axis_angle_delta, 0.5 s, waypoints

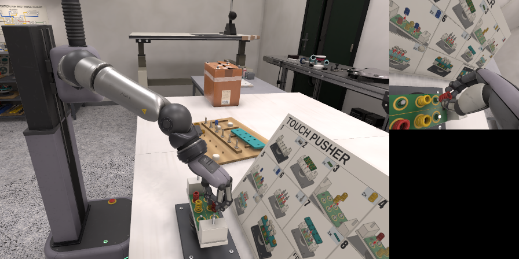R 436 -677 858, 0 0 -100, 73 -68 0, 11, tips 12 27 105, 20 50 106, 5 50 105, -8 34 54. Base. Camera 303 -1099 1220, 18 90 -39, 98 -19 2

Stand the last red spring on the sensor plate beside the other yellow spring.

position: 0.0 0.0 -1.8; rotation: -0.45 -0.89 0.01 1.0; gripper: 0.7; thumb: 0.1 0.3 -0.1; index: -0.1 -0.3 -0.1; middle: 0.0 0.0 0.0; ring: 0.0 0.0 0.0
base: 0.0 0.0 0.0
